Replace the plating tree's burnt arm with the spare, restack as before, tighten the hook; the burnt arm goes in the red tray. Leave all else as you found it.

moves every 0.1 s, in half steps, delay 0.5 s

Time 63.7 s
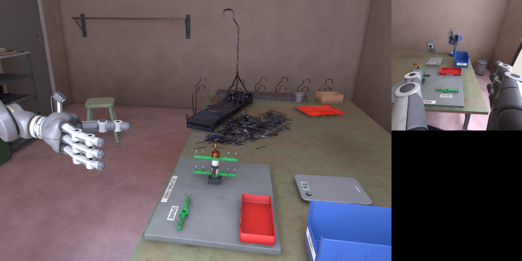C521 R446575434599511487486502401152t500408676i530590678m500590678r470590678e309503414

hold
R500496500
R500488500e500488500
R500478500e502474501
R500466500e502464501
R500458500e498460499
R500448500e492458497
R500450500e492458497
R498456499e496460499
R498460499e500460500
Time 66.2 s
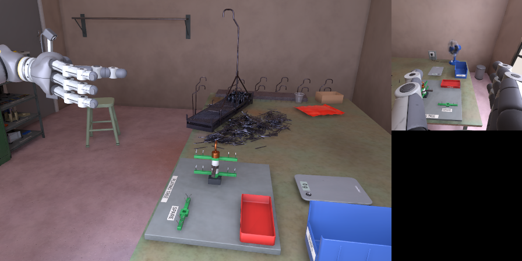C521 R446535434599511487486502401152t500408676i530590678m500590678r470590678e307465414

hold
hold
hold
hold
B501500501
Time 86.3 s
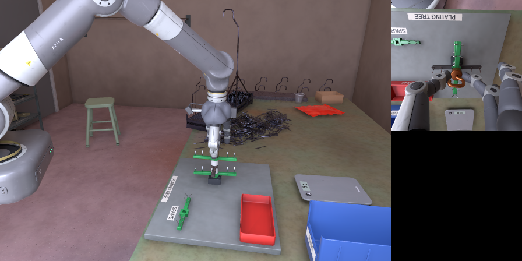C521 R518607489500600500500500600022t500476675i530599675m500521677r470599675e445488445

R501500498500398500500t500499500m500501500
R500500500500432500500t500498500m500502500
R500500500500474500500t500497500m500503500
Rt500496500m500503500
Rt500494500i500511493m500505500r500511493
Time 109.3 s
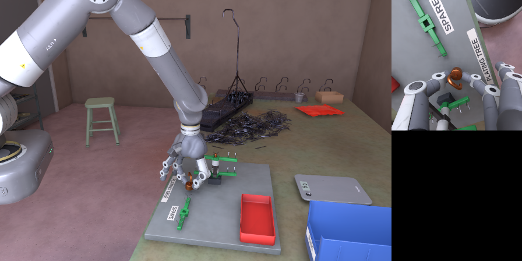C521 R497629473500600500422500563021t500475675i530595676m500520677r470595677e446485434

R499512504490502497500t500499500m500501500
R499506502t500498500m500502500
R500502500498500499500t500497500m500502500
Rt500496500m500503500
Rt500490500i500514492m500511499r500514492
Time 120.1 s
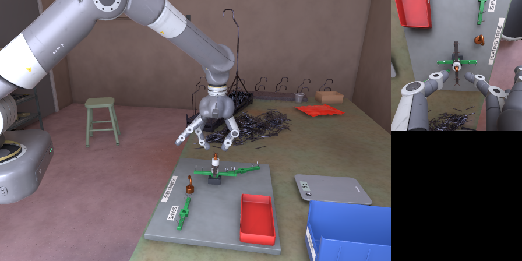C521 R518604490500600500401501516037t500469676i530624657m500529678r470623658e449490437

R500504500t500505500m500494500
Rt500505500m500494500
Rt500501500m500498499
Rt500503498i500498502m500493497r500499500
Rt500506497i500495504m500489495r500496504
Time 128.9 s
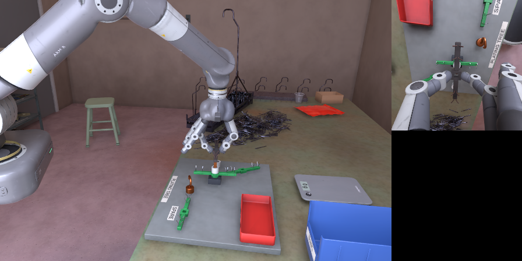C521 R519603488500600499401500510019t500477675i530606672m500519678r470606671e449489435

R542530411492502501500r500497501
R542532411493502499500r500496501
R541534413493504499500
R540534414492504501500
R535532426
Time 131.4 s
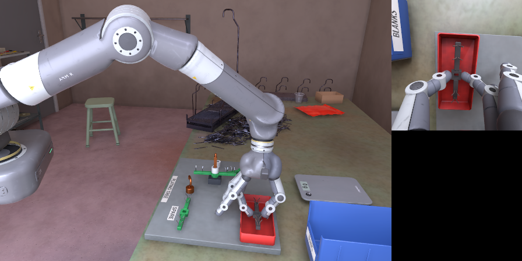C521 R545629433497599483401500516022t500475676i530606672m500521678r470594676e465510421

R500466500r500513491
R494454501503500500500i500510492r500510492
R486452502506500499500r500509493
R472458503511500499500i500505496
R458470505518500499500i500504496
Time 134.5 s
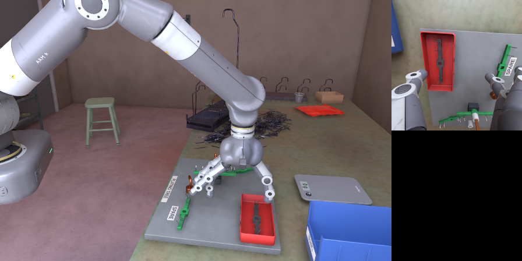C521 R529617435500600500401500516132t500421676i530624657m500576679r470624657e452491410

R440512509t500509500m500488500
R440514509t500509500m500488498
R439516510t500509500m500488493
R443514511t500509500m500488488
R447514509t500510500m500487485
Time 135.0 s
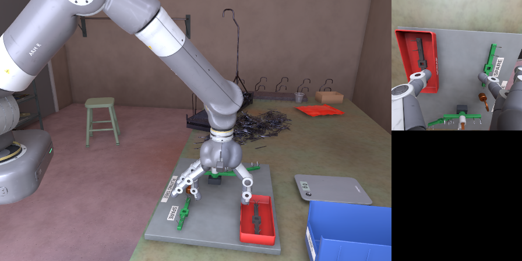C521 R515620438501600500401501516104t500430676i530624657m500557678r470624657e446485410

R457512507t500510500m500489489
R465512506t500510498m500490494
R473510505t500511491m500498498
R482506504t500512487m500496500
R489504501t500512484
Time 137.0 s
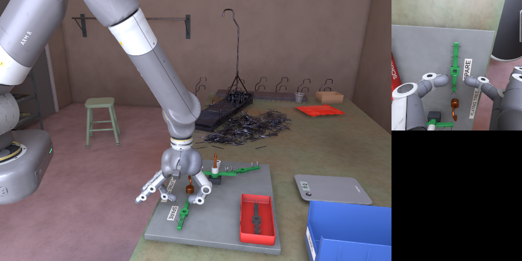C521 R492628441500600500401500516032t500471658i530623658m500526660r470624658e440479413

R500518500
R500508500
hold
Ri500501499m500498500r500501499
Rt500501499i500499501m500495499r500498501
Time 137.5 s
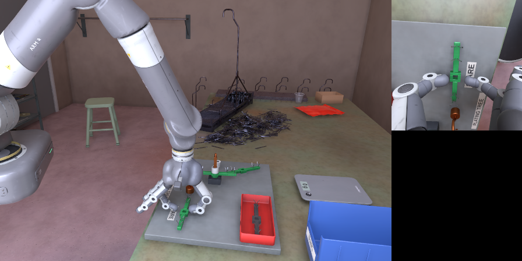C521 R492637442500600500401500516032t500471658i530623658m500526660r470624658e446484416

Rt500503498i500494505m500492497r500494505
Rt500504498i500491507m500493497r500491507
Rt500504499i500491507m500495498r500493505
Rt500504500i500492506m500497500r500495503
Rt500504500i500492505m500497500r500499501
Rt500504499i500493505m500496499r500501499
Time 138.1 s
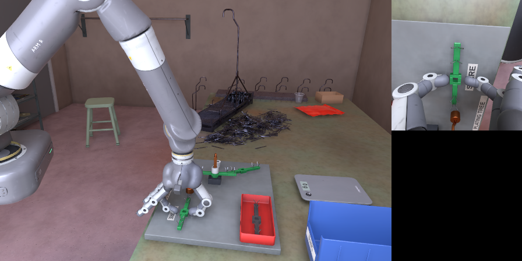C521 R492638442500600500401500516028t500472657i530622659m500524659r470620661e447485416

Rt500505499i500494504m500495499
Ri500495503
R500500500i500499500m500494499
Ri500499500
Rt500505499i500498501m500493498r500505497
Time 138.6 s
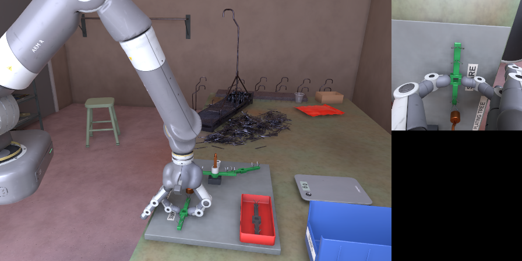C521 R492638442500600500401500516020t500475657i530609669m500519658r470606672e447485416

Ri500495502
hold
R500498500i500496502
R500490500t500504498i500495502
R500478500
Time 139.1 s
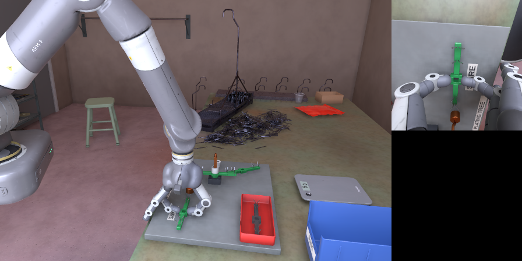C521 R492638442500600500401500516019t500476657i530604672m500518659r470603674e447485416

R500466500t500505498m500492497
R500458500
R500452500
R500448503
R506452512
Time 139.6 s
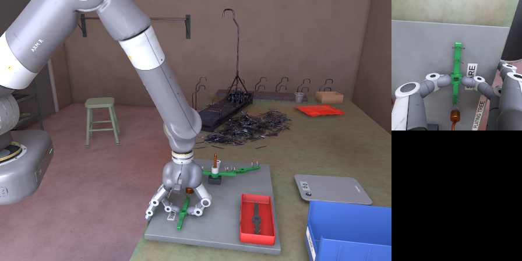C521 R492636442500600500401500516018t500477658i530596676m500519659r470608671e445483416

R513456526
R522456546
R529456564500498500500
R536458580
R540460588
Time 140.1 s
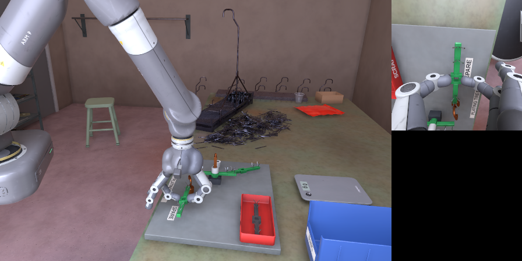C521 R492624442501600500401501516018t500477658i530595676m500518660r470608671e437477414

R541466593500498500500
R544470593
R542476589
R537482583
R531490570500498500500
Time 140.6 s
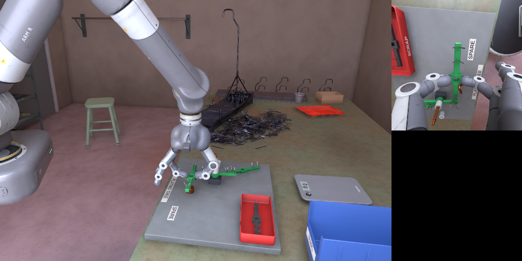C521 R500612458500600500401500515018t500477658i530595676m500518660r470608671e438477421

R525496555
R519502538m500491495
R511506521
R505506509
R503504502501500498500
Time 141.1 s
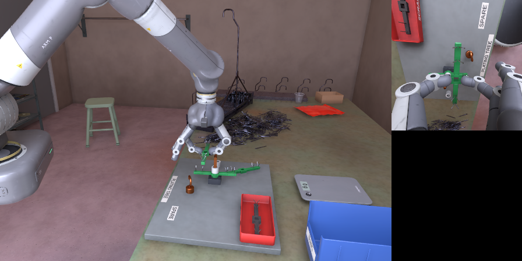C521 R511605483500600500401500514018t500477658i530595676m500518660r470608671e445485432

R500502500
hold
hold
R508504499
R517510495500500503500
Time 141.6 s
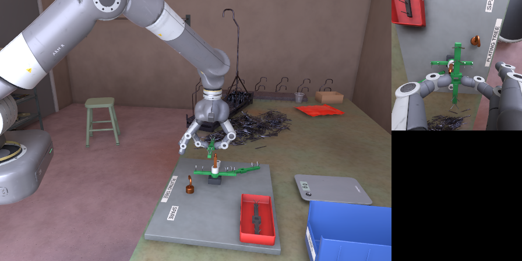C521 R514606490500600499401500514018t500477658i530595676m500518659r470608671e448489436

R517514495
R514516496
R506518499
R503516500
R500514500
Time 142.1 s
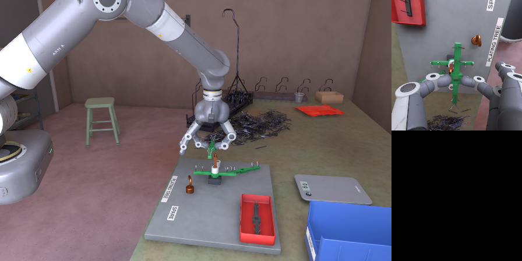C521 R516608490499600500401499514018t500477658i530595676m500518659r470608671e450490436

R498514499
R500514500
R500514500
R500518500
R500526500
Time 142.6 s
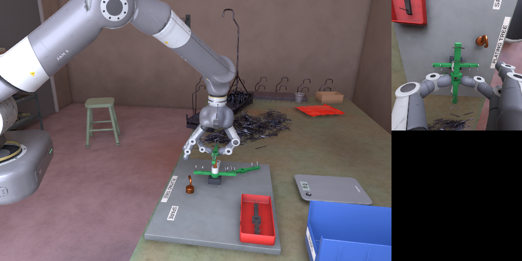C521 R518612489499600500401499514018t500477658i530595676m500518659r470608671e452493436

R500532500
R500532500t500504499m500494497
R500522500t500501499m500498499
R498514499t500499500m500501500
Rt500498500m500502500
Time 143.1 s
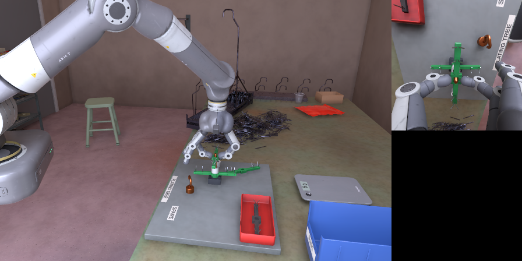C521 R518617489499600500401499514018t500477658i530595676m500518659r470608671e454496437

Rt500497500m500503500
Rt500496500m500504500
Rt500492501i500514493m500508500r500508494
Rt500495499i500520489r500507495
Ri500520488r500513490
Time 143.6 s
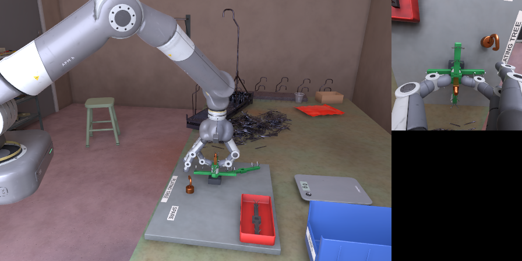C521 R518623489499600500401499514020t500476658i530595676m500519659r470608671e456498437

Ri500515489
R500492500i500511491m500501501r500506495
R500476500r500505495
R500456500t500500501i500504496r500504496
R500442500i500502498
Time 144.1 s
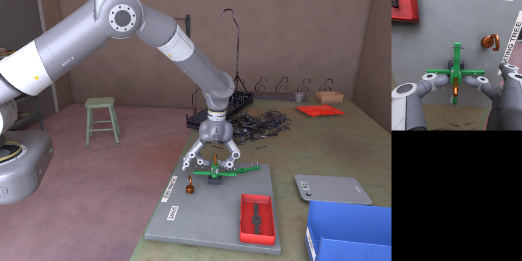C521 R518623489499600500401499514035t500469658i530610668m500527659r470612667e456498437

R502444504
R503460510r500501499
R503482528
R508496552i500501500
R510508574500502500500
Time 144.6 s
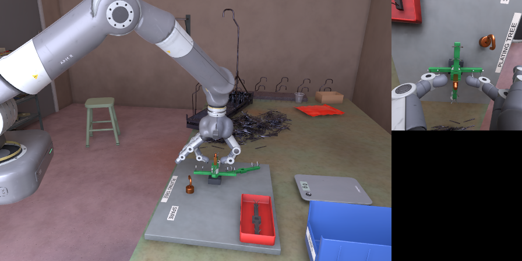C521 R518616489499600500401499514037t500469658i530623658m500529660r470623658e453494436

R513518590
R512532591500502497500
R511544583500502497500
R509550560501502498500
R505554532
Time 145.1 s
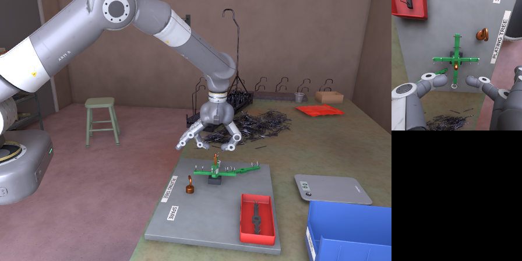C521 R519609498499600500401499514037t500469658i530625656m500529660r470624657e453497442

R503550510
R502538501
R500522500
R500512500
hold
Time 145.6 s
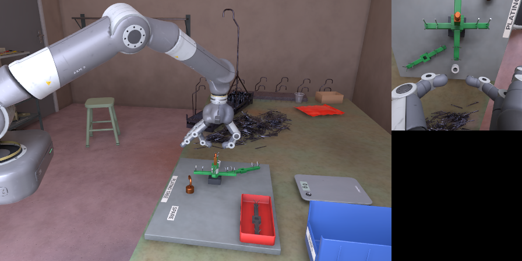C521 R522620518499600500401499516037t500469658i530625657m500529660r470624657e457512456

hold
hold
R501510498
R503522500
R503534500498502499500
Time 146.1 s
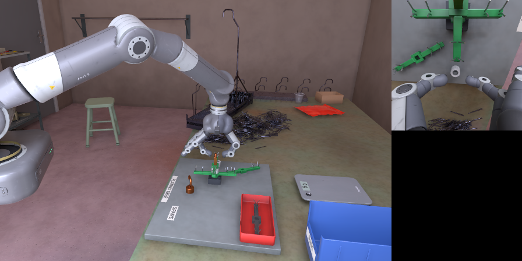C521 R522628519500600500401500516037t500469658i530625657m500529660r470624657e459515457

R500538500t500504500m500495500
R497530500t500505500
R500518500t500505500m500495500
R500508500m500495500
Rt500503500m500495500
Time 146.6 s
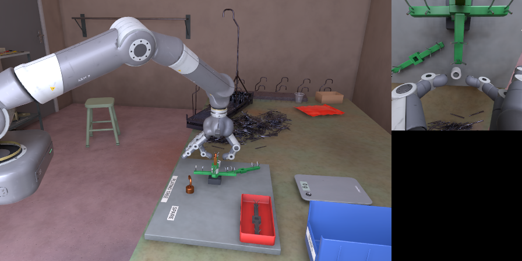C521 R523632519500600500401500516037t500469658i530625657m500529660r470624657e460518458

Rt500503500m500495500
Rt500504500m500495500
Rt500500499m500498499r500500501
Rt500501498i500497503m500495497r500496504
Rt500503497i500492506m500492495r500493506
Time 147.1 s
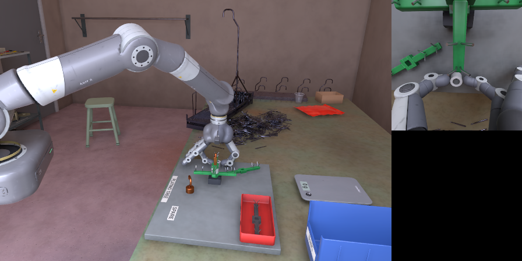C521 R523637519500600499401500517024t500474658i530625657m500521660r470624657e460521458

Ri500492507m500493496r500493506
Rt500505498i500492506m500492497r500492506
R500490500i500492506r500492506
R500476500i500492506r500492506
R498458499i500492505r500492505
R498448499i500492505r500492505
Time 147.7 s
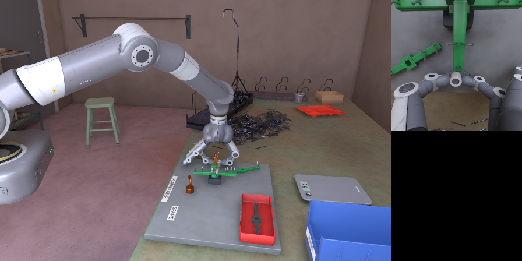C521 R522637519500600500401500517021t500475657i530619661m500519659r470620661e460521458

R500440500r500493504
R500436497i500494503r500493504
R497438488
R494440472i500495502r500495502
R487444449i500495502
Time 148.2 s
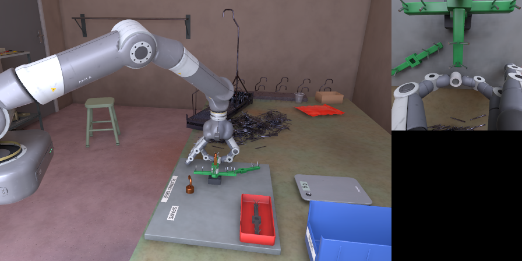C521 R522630519501600500401501517020t500475658i530608670m500518660r470608670e459516457

R481444431i500495502r500496501
R476454420r500496502
R478466421
R482480430
R485490442
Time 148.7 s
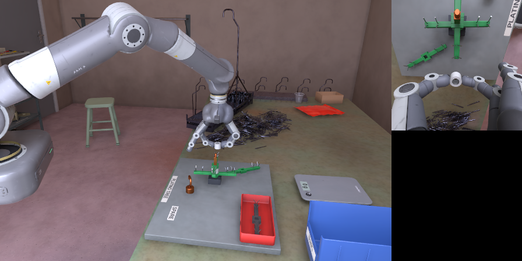C521 R521612513501600500401501516020t500475658i530598675m500518660r470598675e454503451

R488502460
R493508474
R497510488
R500506497
R500502500
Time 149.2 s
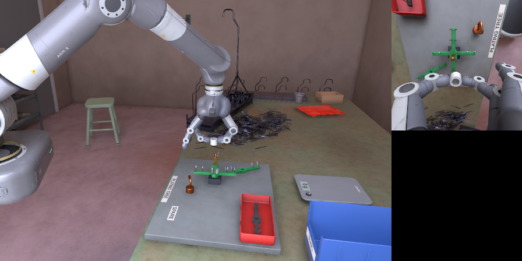C521 R516604495501600500401501517020t500475658i530595676m500518660r470594677e448489437

hold
hold
R508506499
R517514498502500501500
R518520496
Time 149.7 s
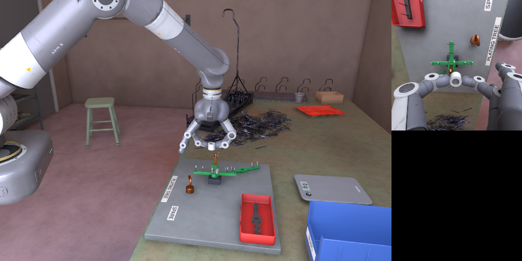C521 R514606490500600500401500516020t500475658i530595676m500518660r470594677e447488436

R512520497
R506518499
R503518500
R501516498
R500514500
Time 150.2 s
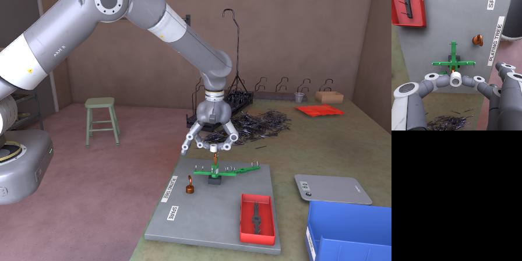C521 R517608490500600500401500517020t500475658i530595676m500518660r470594677e450491436

R498514499
R498518499
R500524500
R502528501t500504499m500494498
R500524500t500501499m500498499
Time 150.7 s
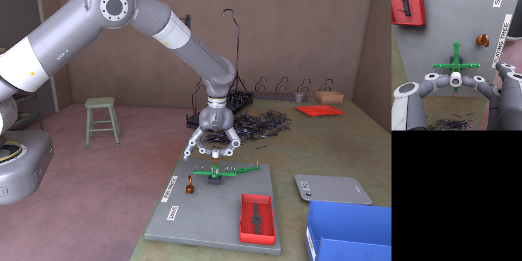C521 R518613489500600500401500517020t500475658i530595676m500518660r470594677e452493436

R498516499t500499500m500501500
R500508500t500498500m500502500
Rt500496500m500503500
Rt500495500m500504500
Rt500494500i500514493m500508500r500515492
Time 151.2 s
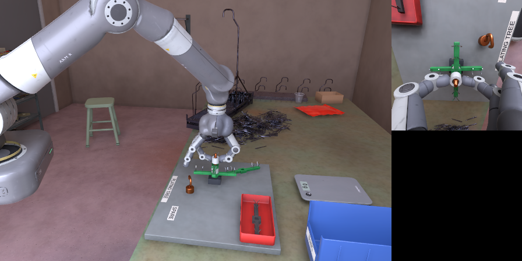C521 R518619489500600500401500517021t500475658i530595676m500519660r470594677e454496437

Rt500497500i500520489r500520488
Ri500520488r500521487
Rt500502501i500514490m500499500r500516489
R500490500i500510492m500498500r500511492
R500474500i500507494r500507494
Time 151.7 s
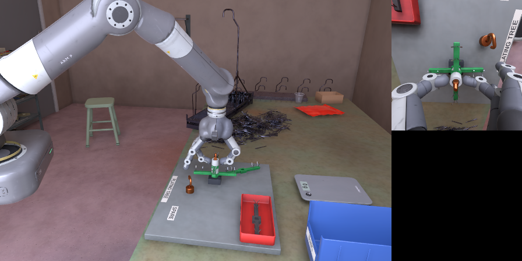C521 R518620489500600500401500517031t500470657i530598675m500524660r470597675e454496437

R500456500
R500444500t500501500i500502498
R505446504500506500500
R514460508500516500500i500501499
R529480521499532502500
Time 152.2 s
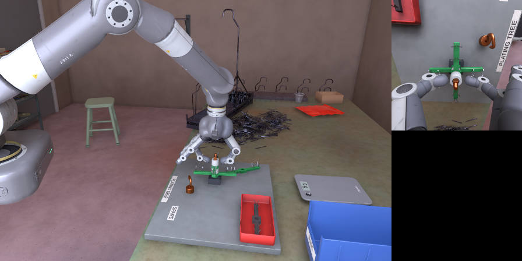C521 R518618489500600500401500517033t500470658i530622659m500527660r470623659e453495437

R546500532499550502500
R561520543500566500500
R568536546500576500500
R568550546500576500500
R564558545500570497500
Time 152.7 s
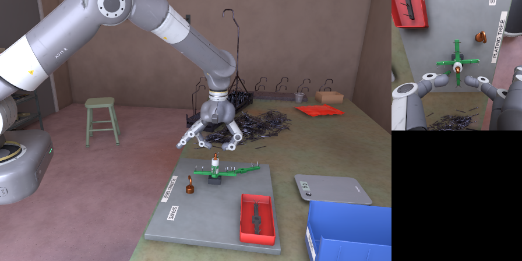C521 R521606492500600500404500529032t500471658i530624657m500526660r470624657e451493438

R554558538500558497500
R540554527500542497500
R526544515500526497500
R514530508501512498500
R505518504501504498500
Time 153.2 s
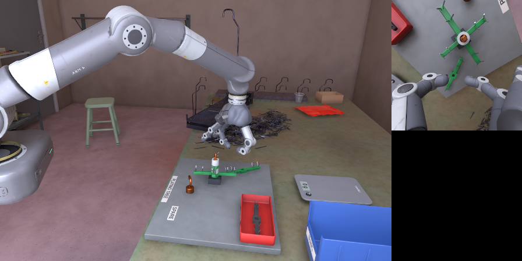C521 R539616504499600500444499583032t500471658i530624657m500526660r470624657e460515453

R503512500
R501506498501500498500
hold
hold
hold
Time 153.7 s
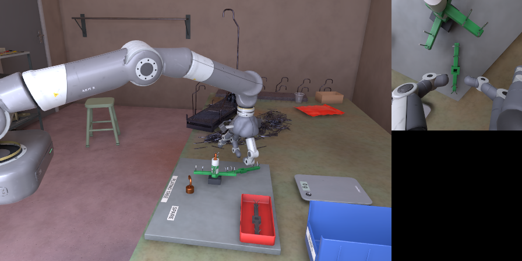C521 R545626508499600500464500593032t500471658i530624657m500526660r470624657e463531459

R502514501
R503530500
R502540501
R502538501
R500532500
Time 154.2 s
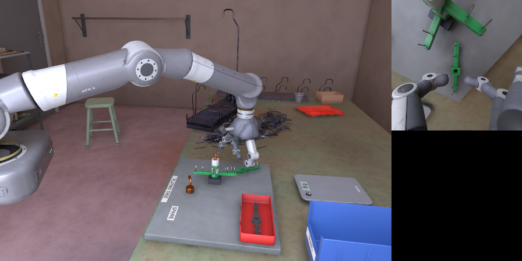C521 R545627508500600500464500593032t500471658i530624657m500526660r470624657e463531459

R501524498
R501512498
hold
hold
Rt500504500m500496500
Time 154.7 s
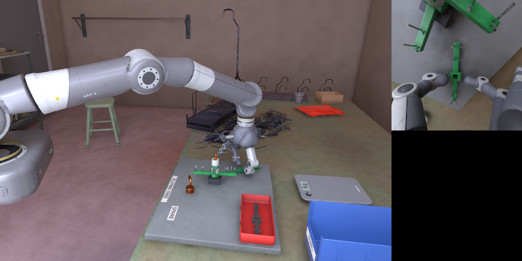C521 R545637508500600500464500593032t500471658i530624657m500526660r470624657e465537460

Rt500505500m500495500
Rm500495500
Rt500504500m500495500
Rm500495500
Rt500503500m500499500
Rt500499499m500499499
